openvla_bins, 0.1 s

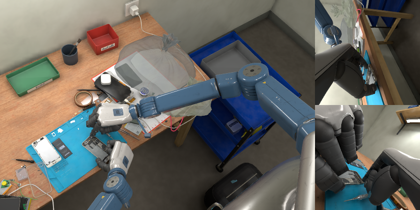R -279 122 1413, -67 49 55, -71 -22 -67, 0, tips 30 63 114, 25 67 177, 9 62 105, -15 57 94, -32 55 85. L -215 207 1380, -67 -10 74, -61 64 -47, 39, tips 19 -24 176, 21 -106 178, 9 -62 94, -14 -59 85, -30 -58 76. Camera 1323, 13 -51 -85

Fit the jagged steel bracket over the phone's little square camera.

128 128 128 128 128 128 0 128 128 128 128 128 128 128 128 128 128 128 128 128 128 128 128 128 128 128 128 128 44 128 128 128 128 128 128 128 128 128 128 128 128 128 128 128
